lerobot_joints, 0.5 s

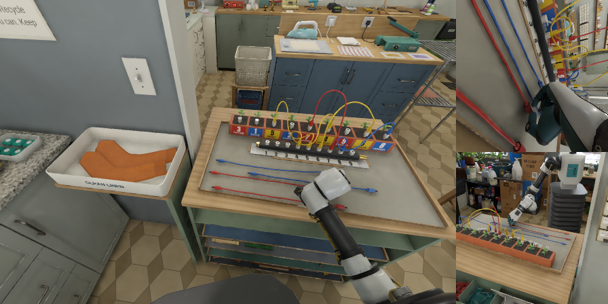R joints -4 30 104 -11 -76 16, 384 -492 20, -20 -50 -84, 95 -32 -4, 3, tips 16 36 103, 18 63 108, 7 44 71, -10 41 62, -21 38 57. Torso joints 381. Base. Head -12 45. Camera 78 -20 644, 68 -14 -72, -21 -98 0
{"j1.pos": -4.4, "j2.pos": 30.2, "j3.pos": 104.5, "j4.pos": -10.9, "j5.pos": -76.1, "j6.pos": 16.5, "grip.pos": 3, "thumb_x.pos": 16.0, "thumb_y.pos": 35.9, "thumb_z.pos": 102.8, "index_x.pos": 17.8, "index_y.pos": 62.7, "index_z.pos": 107.6, "middle_x.pos": 6.5, "middle_y.pos": 44.5, "middle_z.pos": 71.0, "ring_x.pos": -9.6, "ring_y.pos": 41.3, "ring_z.pos": 62.1, "little_x.pos": -20.8, "little_y.pos": 38.4, "little_z.pos": 57.3, "t1.pos": 380.9, "forward.pos": 0.0, "left.pos": 0.0, "turn_left.pos": 0.0, "pan.pos": -11.9, "tilt.pos": 45.0}

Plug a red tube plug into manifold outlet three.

{"j1.pos": -4.6, "j2.pos": 29.7, "j3.pos": 103.3, "j4.pos": -11.5, "j5.pos": -75.1, "j6.pos": 16.5, "grip.pos": 10, "thumb_x.pos": 17.5, "thumb_y.pos": 29.9, "thumb_z.pos": 106.8, "index_x.pos": 17.6, "index_y.pos": 63.1, "index_z.pos": 107.5, "middle_x.pos": 6.5, "middle_y.pos": 43.7, "middle_z.pos": 73.4, "ring_x.pos": -9.6, "ring_y.pos": 41.3, "ring_z.pos": 64.4, "little_x.pos": -21.2, "little_y.pos": 38.8, "little_z.pos": 58.9, "t1.pos": 380.8, "forward.pos": 0.0, "left.pos": -0.2, "turn_left.pos": 0.0, "pan.pos": -11.9, "tilt.pos": 45.0}
